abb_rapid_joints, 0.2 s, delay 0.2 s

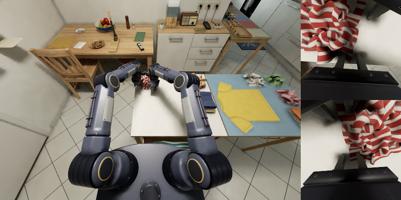R joints -10 80 10 43 -32 62 -44, 650 -23 841, 4 4 -100, 95 -31 2, 34. L joints -4 79 7 40 -27 64 -74, 670 97 840, 2 -5 -100, -100 4 -3, 34. Torso joints 571. Base. Head 0 56. Camera 46 0 1572, 56 0 -83, 0 -100 0
T_ROB_R: MoveAbsJ [-10.0,80.3,10.2,43.0,-31.9,62.3,-43.9], vmax, fine, tool0;
T_ROB_R: g_MoveTo 34.0;
T_ROB_L: MoveAbsJ [-4.0,79.1,7.3,39.9,-27.2,64.0,-74.5], vmax, fine, tool0;
T_ROB_L: g_MoveTo 33.6;
Set_torso [570.5];
Set_base [0.0,0.0,0.0];
Set_head [-0.1,56.1];

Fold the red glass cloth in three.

T_ROB_R: MoveAbsJ [-10.0,80.7,10.2,42.7,-32.0,62.2,-44.0], vmax, fine, tool0;
T_ROB_L: MoveAbsJ [-4.0,79.2,7.3,39.9,-27.3,63.7,-74.4], vmax, fine, tool0;
Set_base [0.0,-0.1,0.0];
